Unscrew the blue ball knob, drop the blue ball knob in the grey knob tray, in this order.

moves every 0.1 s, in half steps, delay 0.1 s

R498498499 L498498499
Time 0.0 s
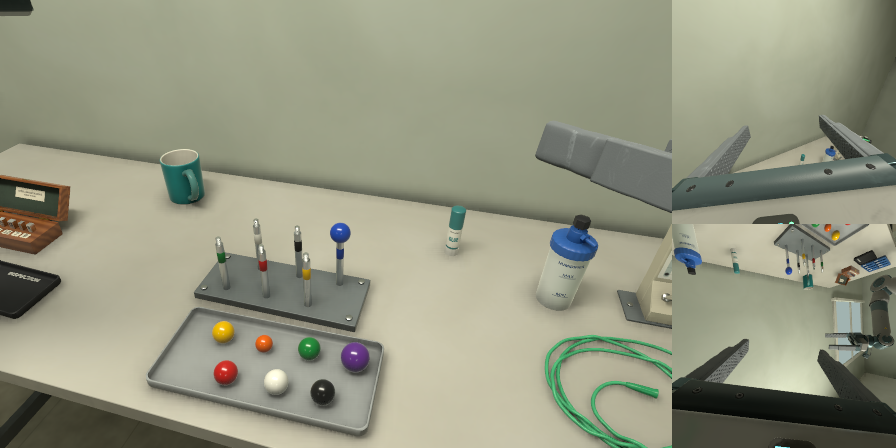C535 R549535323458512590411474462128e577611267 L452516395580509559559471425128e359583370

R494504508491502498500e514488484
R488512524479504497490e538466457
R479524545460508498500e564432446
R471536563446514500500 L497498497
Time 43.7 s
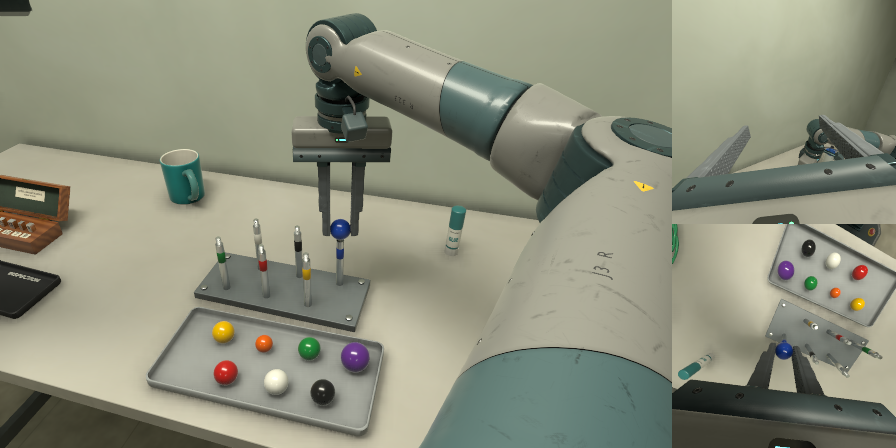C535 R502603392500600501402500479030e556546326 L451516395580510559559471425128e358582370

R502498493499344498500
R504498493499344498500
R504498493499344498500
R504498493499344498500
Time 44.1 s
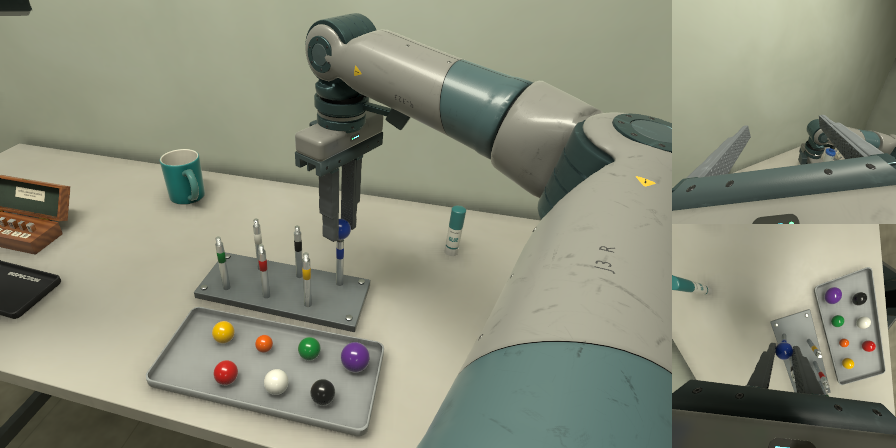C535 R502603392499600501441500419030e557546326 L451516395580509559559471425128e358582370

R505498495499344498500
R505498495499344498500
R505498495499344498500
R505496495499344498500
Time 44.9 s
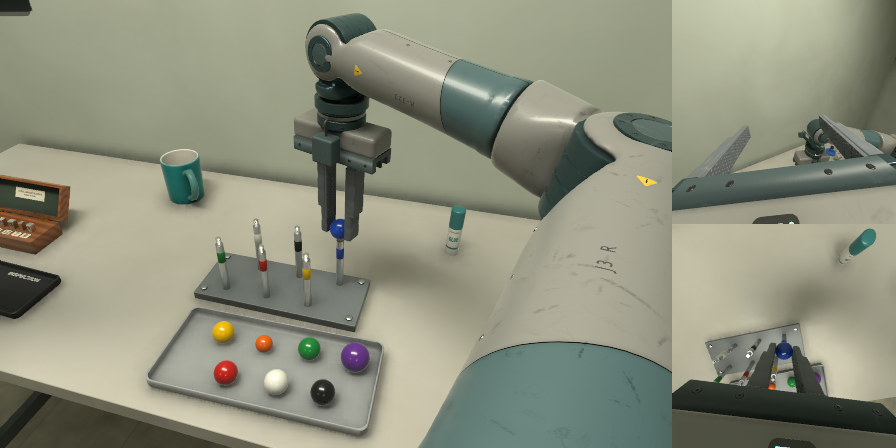C535 R502603392500600500591500459030e556546326 L451516395580509559559471425128e358582370

R503492497500352500500
R503492497500392500500
R501492498502436499500
R501492498
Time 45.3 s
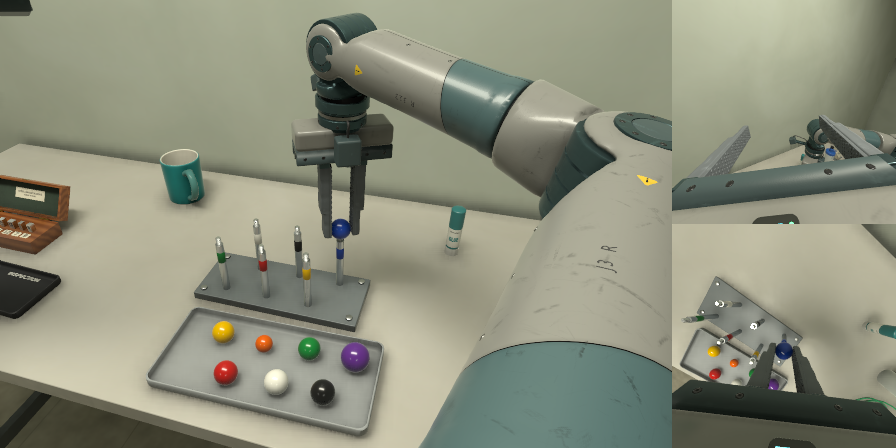C535 R503603392500600500595500531030e557546326 L451516395580510559559471425128e358582370

hold
hold
hold
R501494498500512500515
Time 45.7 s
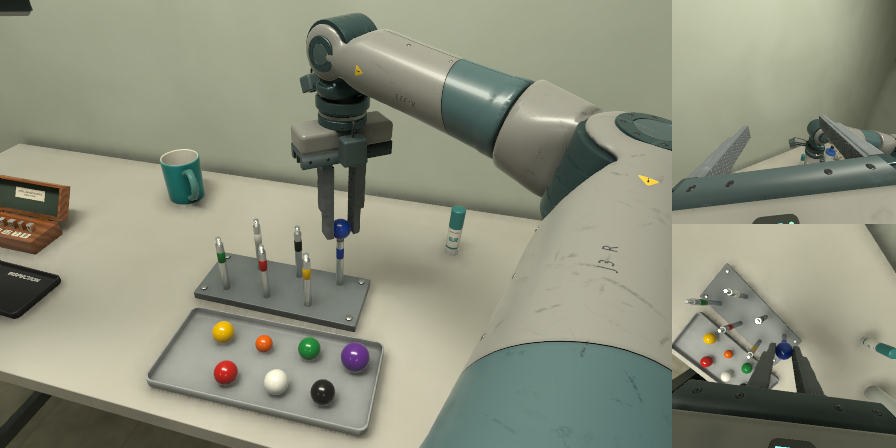C535 R503603392500600500593500537030e557546326 L451516395580510559559471425128e358582370

R501496498500528500509
R501498498500566500500
R499504498500604500500
R499504498500634500500
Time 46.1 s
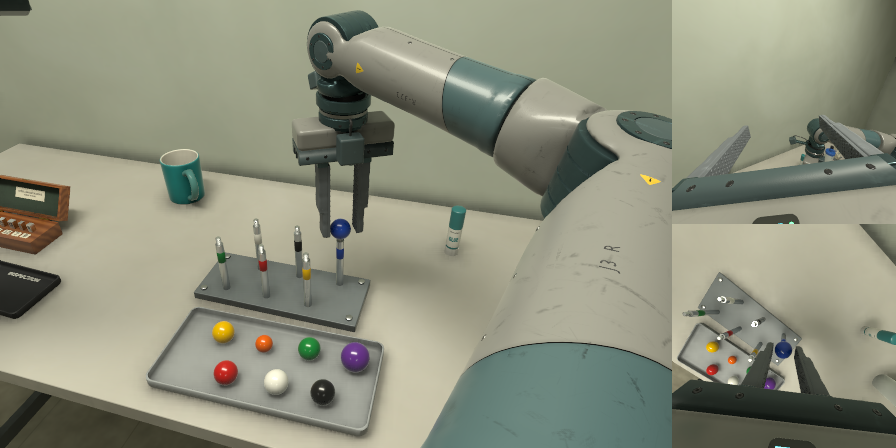C535 R503603392500600500598500519039e557545326 L451516395580509559559471425128e358582370

R499502498500648500500
R499500496500652500500
R499498496500654500500
R499498496500654500500
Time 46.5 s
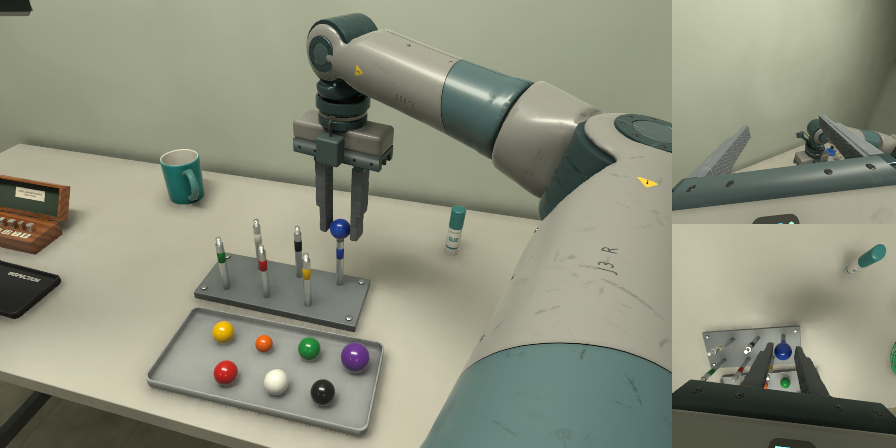C535 R503603392500600500576500435039e557546326 L451516395580510559559471425128e358582370

R499498498500654500500
R499498498502654499500
R501498498502654499500e498496501
R501498498502654499500
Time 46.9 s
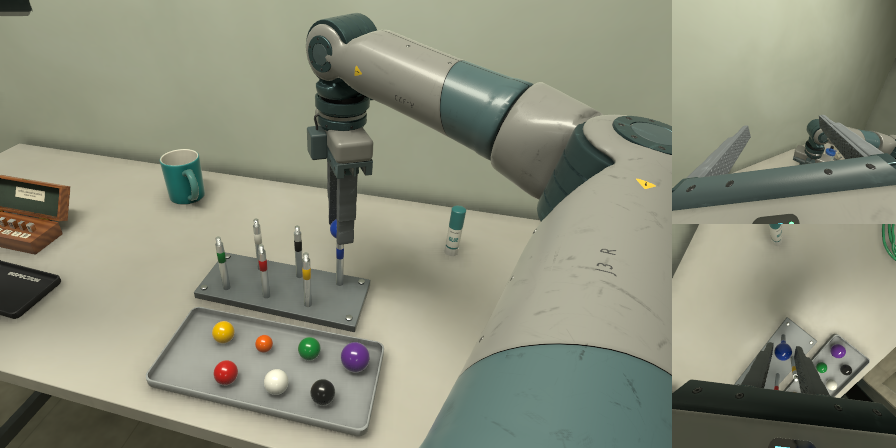C535 R503603392500600500503500400039e556546326 L451516395580509559559471425128e358582370

R501498498500654500500
R499498498500654500500
R499498498500654500500
R499498498500654500500
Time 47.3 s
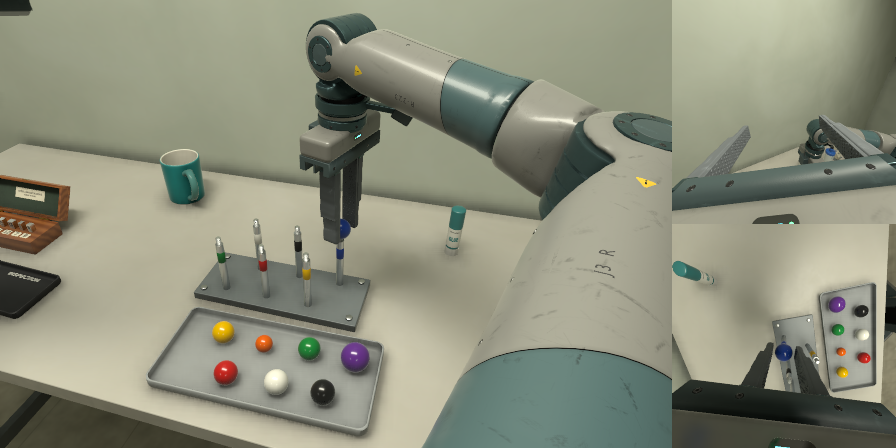C535 R503603392500600500428500431039e556546326 L451516395580510559559471425128e359582370

R501498498502654499500
R501498496502654499500
R501498496502654499500
R499498496500654500500
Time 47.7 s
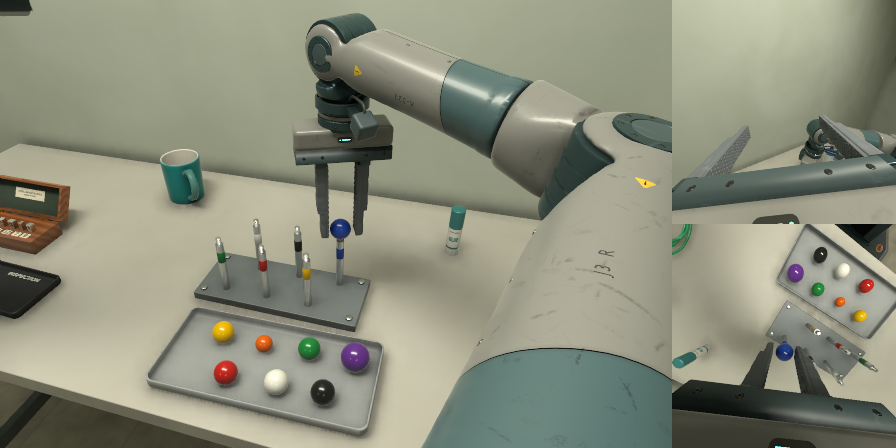C535 R503603392500600500400500507039e556546326 L451516395580509559559471425128e359582370

R499498498500654500500
R499498498500654500500
R499498498502654499500
R499498498502654499500
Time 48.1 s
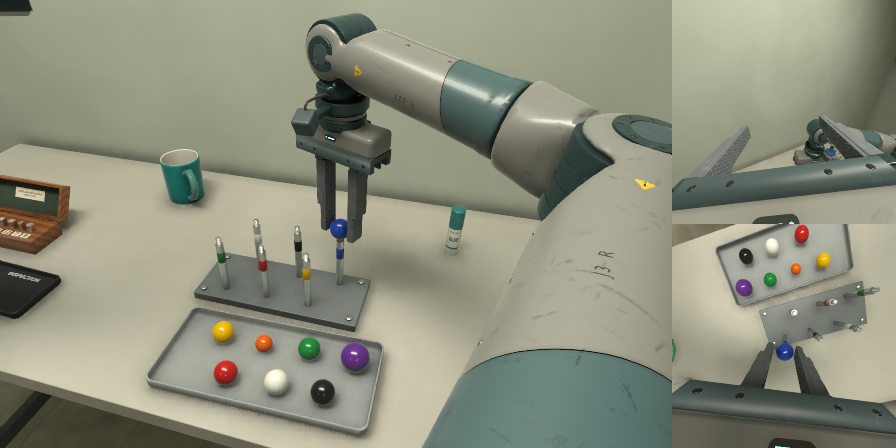C535 R503603392500600500439500579039e556546326 L451516395580510559559471425128e359582370

R499498498502654499500
R499498498500654500500
R501498498500644500500
hold
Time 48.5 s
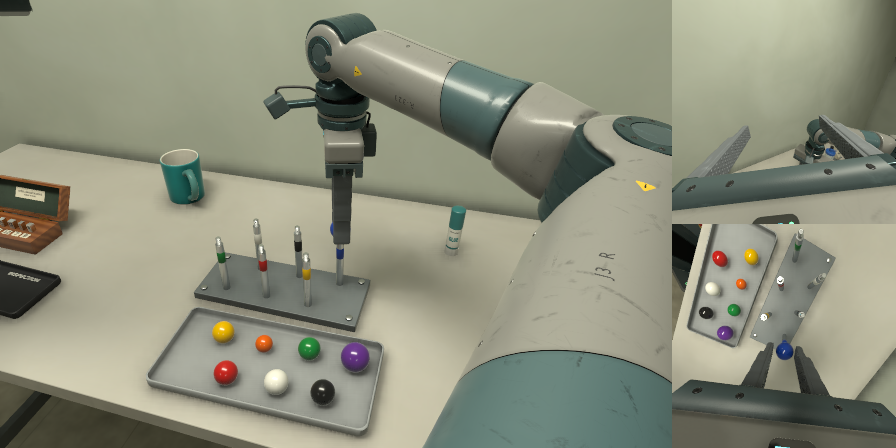C535 R503603392500600500517500599039e556547326 L451516395580509559559471425128e359582370

R501498498500536500485
R499498498500460500500
R499498496500404500500
R499498496500368500500
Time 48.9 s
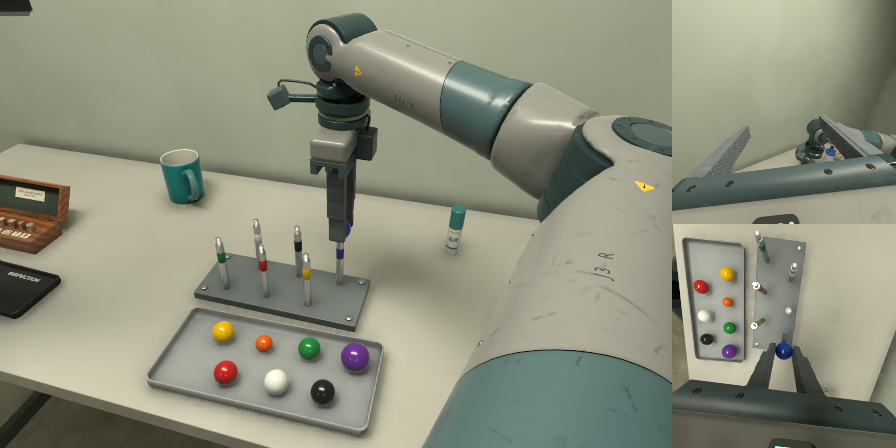C535 R503603392500600500517500599031e556547326 L451516395580510559559471425128e359582370

R499498496500352500500
R498498494500346500490
R498498494498344501500
R498498494498344501500
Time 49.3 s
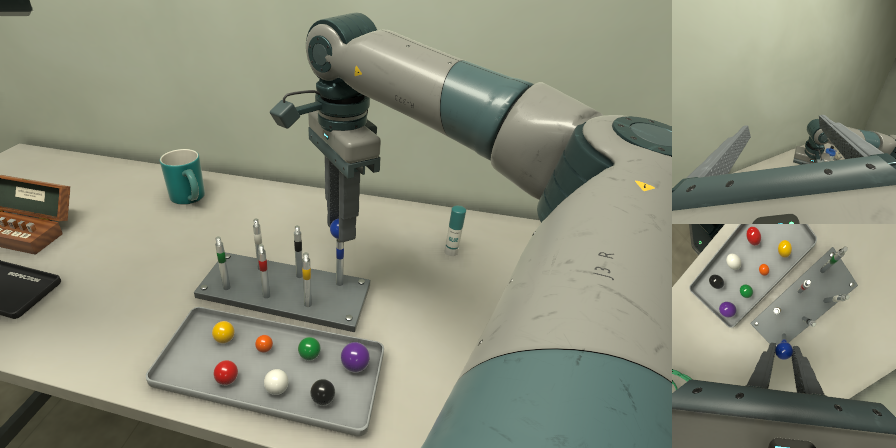C535 R503603392500600501440500580030e556547326 L451516395580510559559471425128e359582370

R500498494498344501500
R500498494498344501500
R500498492498346501500
R500498492498346499500
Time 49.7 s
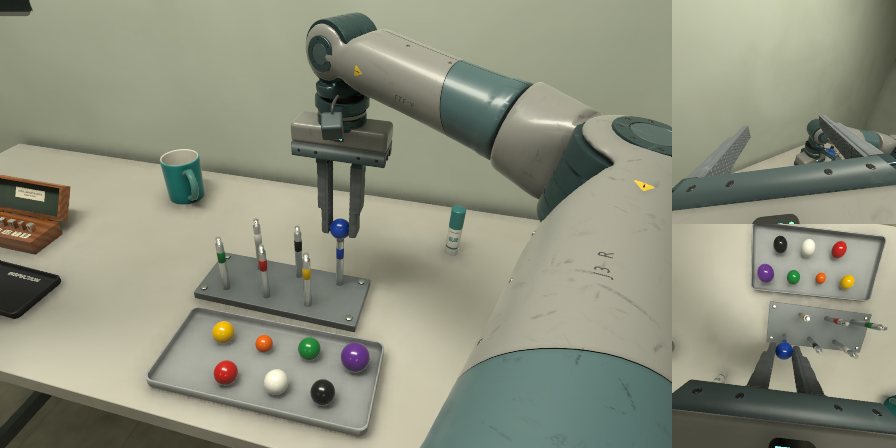C535 R503603392500600501402500520030e556547326 L451516395580510559559471425128e359582370

R502498491498346499500
R502498493498344499500
R502498493498344499500
R504498493499344498500e497496503
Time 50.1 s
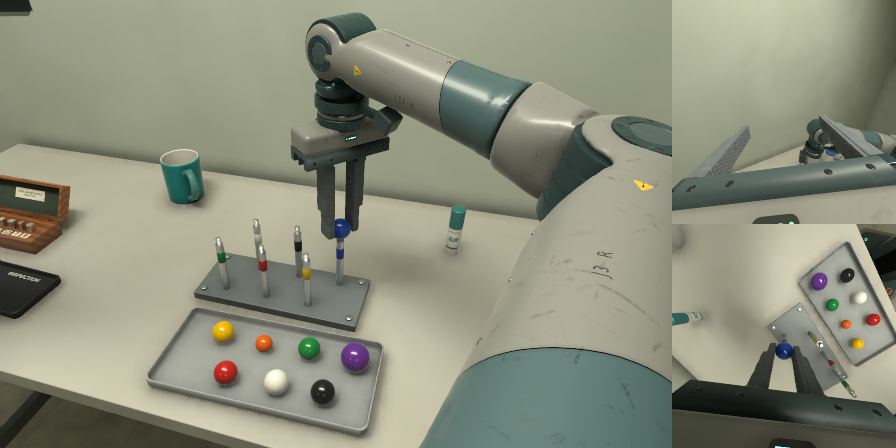C535 R502603392500600500426500433030e556547326 L451516395580509559559471425128e359582370

R504498493499344498500
R504498493499344498500
R505498495499346498500
R505498495499346498500
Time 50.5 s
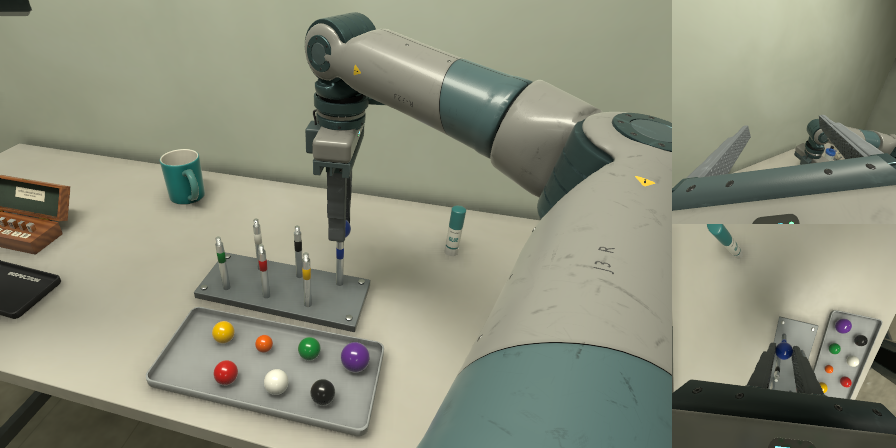C535 R502603392500600500501500400030e556546326 L451516395580509559559471425128e358582370

R505498495499346498500
R505496495499344498500
R505496497499344498500
R505494497499344498500
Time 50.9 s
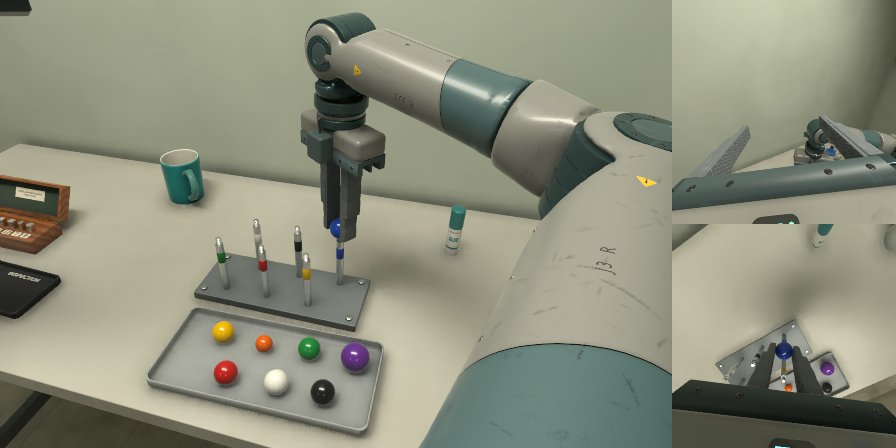C535 R502603392500600500567500426030e556546326 L451516395580509559559471425128e358582370

R503494497499346498500
R503492497499346498500
R503492497500352500500
R503492497500392500500
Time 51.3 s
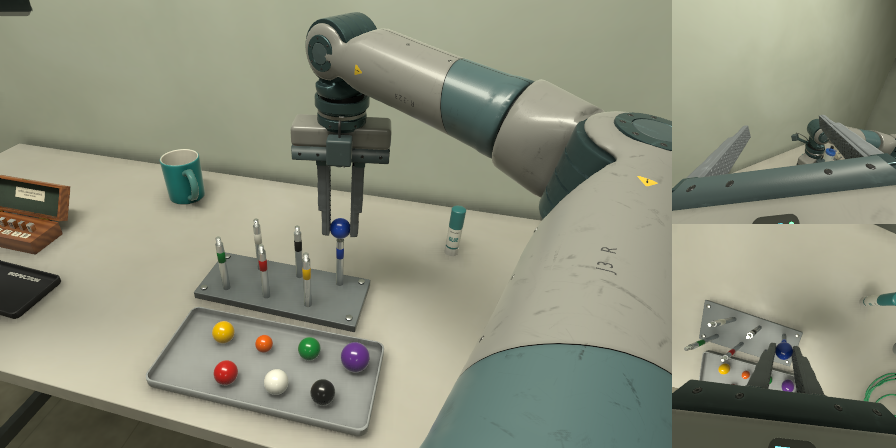C535 R503603392500600500599500510030e557546326 L451516395580510559559471425128e358582370

R501492498500438500500
hold
hold
hold
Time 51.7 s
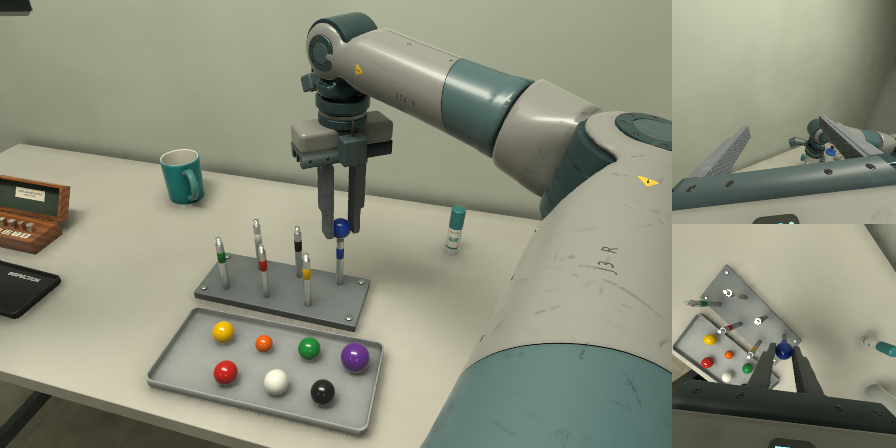C535 R503603392500600500593500537030e557546326 L451516395580510559559471425128e358582370

hold
R501494498500510500514
R501494498500526500509
R501498498499566498500
R499504498500604500500
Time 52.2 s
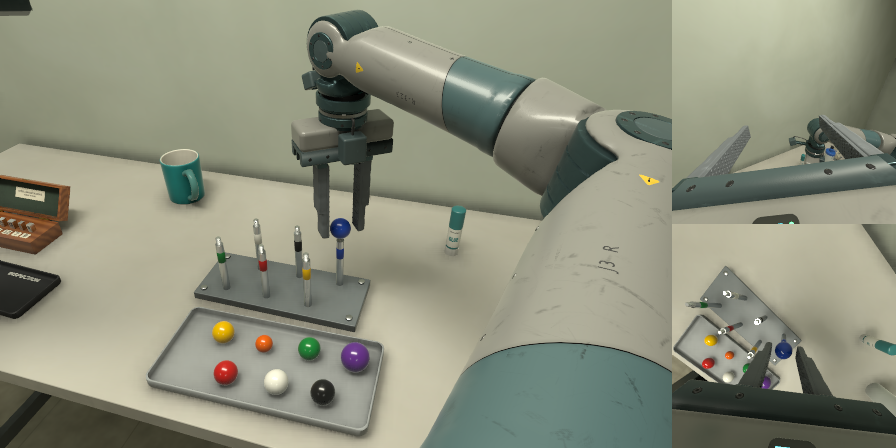C535 R503602392500600500595500530039e557545326 L451516395580509559559471425128e358582370

R499504498500634500500
R499502498502646499500
R501500496500652500500
R501498496500654500500
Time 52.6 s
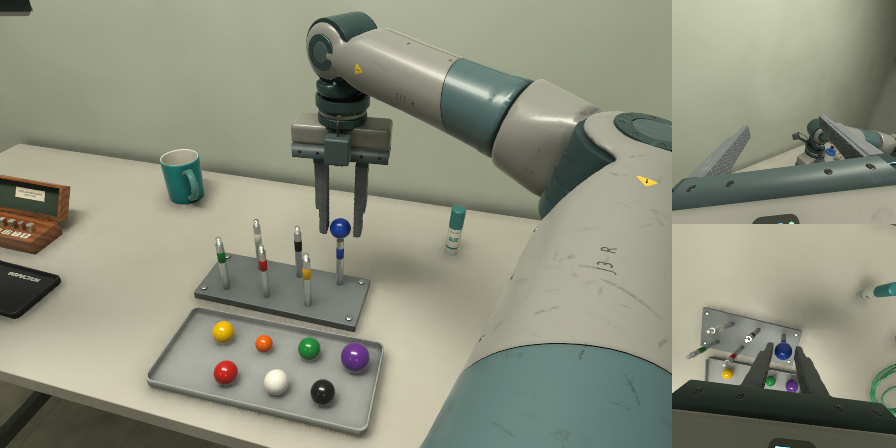C535 R503603392500600500593500462039e556546326 L451516395580510559559471425128e358582370

R499498496500654500500
R499498498500654500500
R499498498502654499500
R499498498502654499500e498496501
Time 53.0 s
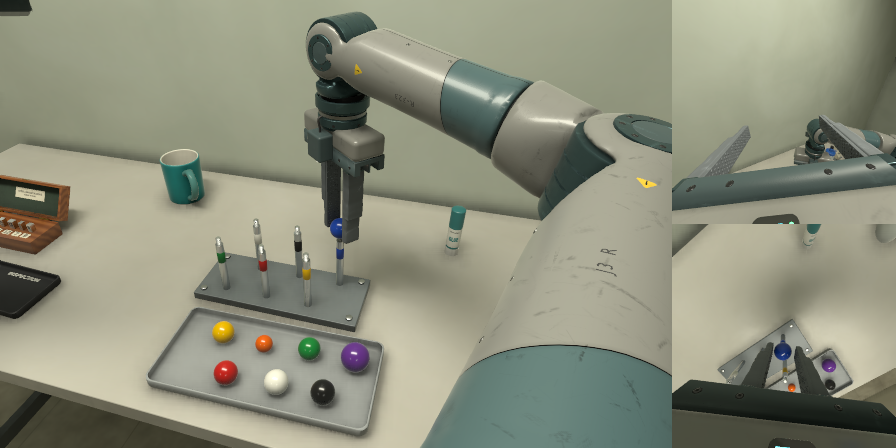C535 R503603392500600500534500406039e556546326 L451516395580510559559471425128e358582370

R501498498502654499500
R501498498500654500500
R501498498500654500500
R499498498500654500500
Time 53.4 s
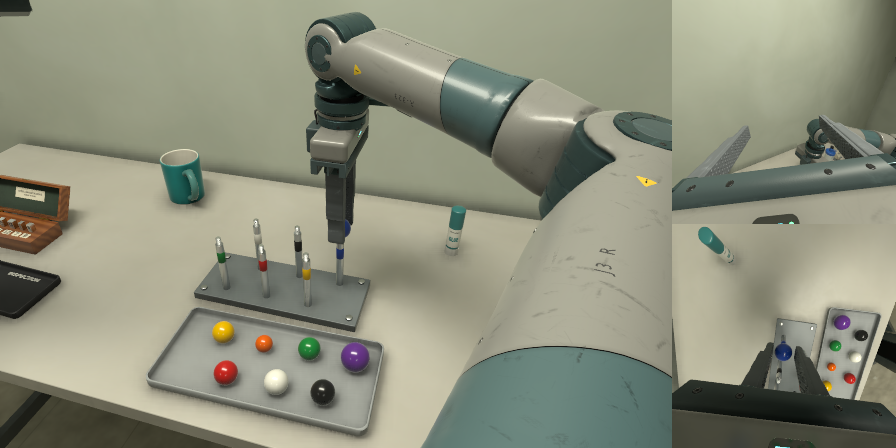C535 R503603392500600500453500412039e556546326 L451516395580509559559471425128e359582370

R499498498502654499500
R499498496502654499500
R499498496502654499500
R499498498502654499500
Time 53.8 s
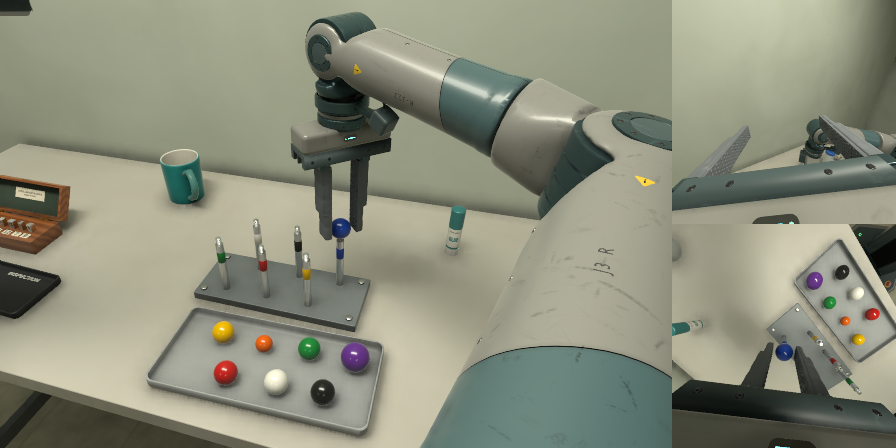C535 R503603392500600500403500476039e556546326 L451516395580509559559471425128e359582370

R499498498500654500500
R499498498500654500500
R501498498500654500500
R501498498502654499500
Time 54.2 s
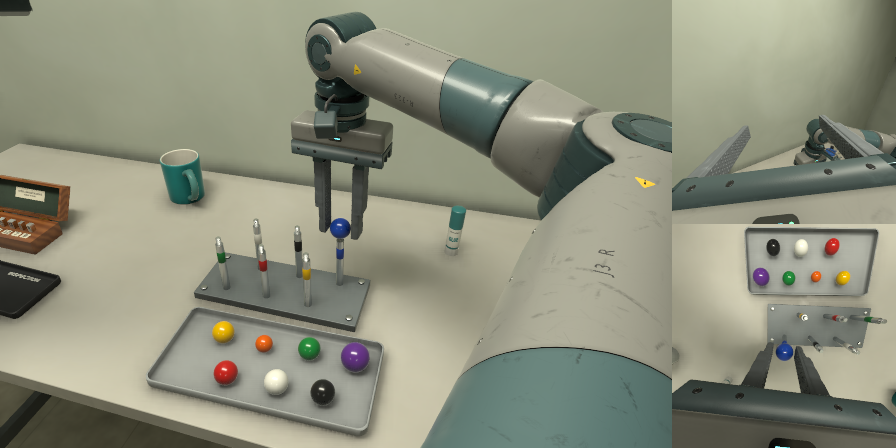C535 R503603392500600500417500556039e556546326 L451516395580509559559471425128e359582370

R501498498502654499500
R499498498502654499500
R499498498500654500500
R499498498500644500500
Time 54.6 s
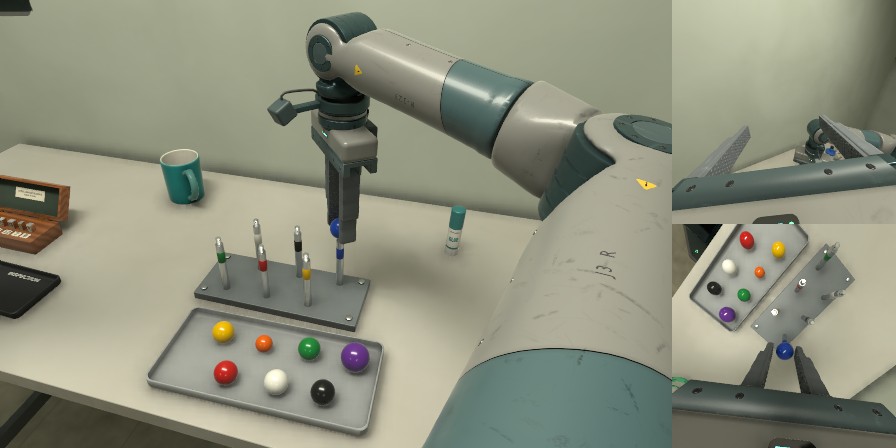C535 R503603392500600500486500599039e556546326 L451516395580509559559471425128e359582370

hold
R501498496500536500485
R501498496500460500500
R501498496500404500500
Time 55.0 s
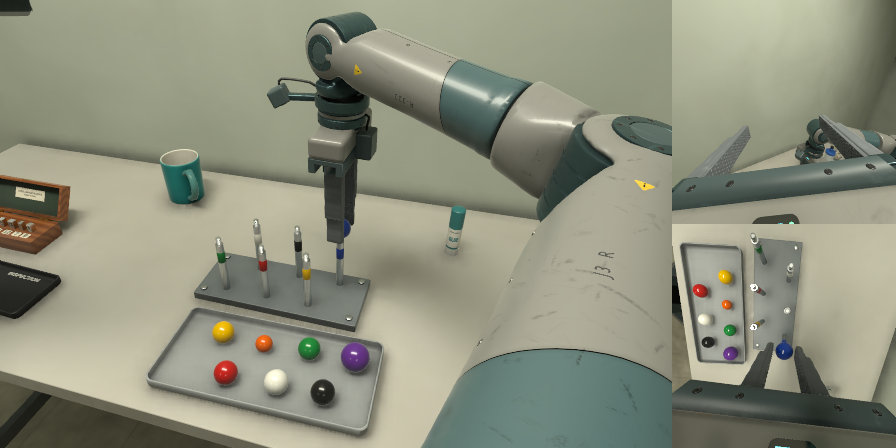C535 R503603392500600500534500594031e556547326 L451516395580510559559471425128e359582370

R499498496500368500500
R499498496500352500500
R499498496500346500500
R500498494500344500490
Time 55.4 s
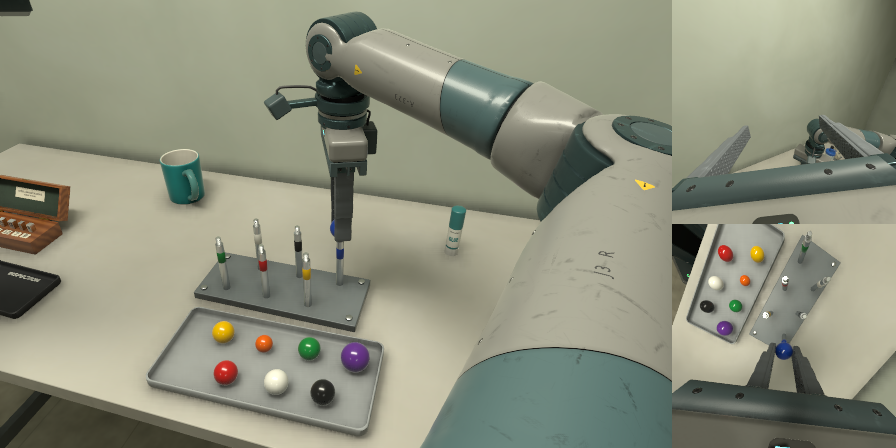C535 R503603392500600500469500595031e556546326 L451516395580510559559471425128e359582370

R500498494498342501500
R500498494498342501500
R500498494498342501500
R500498494498344501500
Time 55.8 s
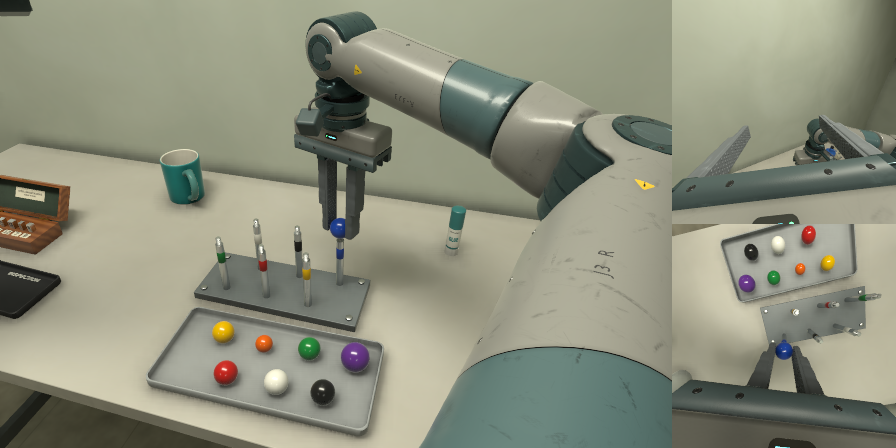C535 R503603392500600501408500540030e556546326 L451516395580510559559471425128e359582370

R500498494498344499500
R502498493498344499500
R502498493498344499500
R502498493499344498500
